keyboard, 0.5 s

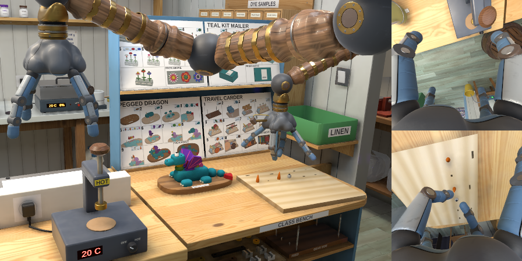R 343 510 1590, 3 100 1, 52 -3 85, 28, tips 0 -24 179, 146 0 157, 0 24 179, -143 0 160. L -300 232 910, 0 100 0, 54 0 84, 195, tips 0 110 179, 110 0 179, 0 -110 179, -110 0 179. Base. Camera 1490, 1 26 97, 100 -4 0

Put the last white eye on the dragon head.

R> d55 f38 w13 e4 x1
